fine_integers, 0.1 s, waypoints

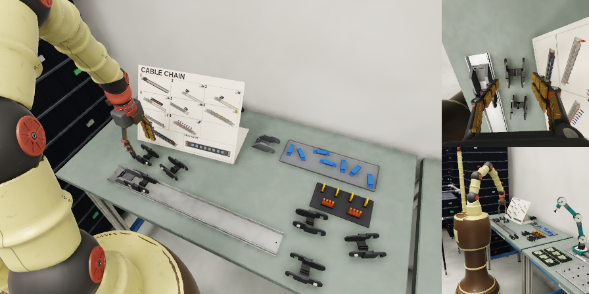R 490 303 89, -1 -1 -100, 99 -11 -1, 80. Base. Camera 37 -313 824, 56 35 -75, 45 -89 -8
48956,30349,8864,23382,20973,-157,8012,0,0,0

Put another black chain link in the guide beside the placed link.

48976,30319,8619,23368,20973,-56,8010,2,1,0
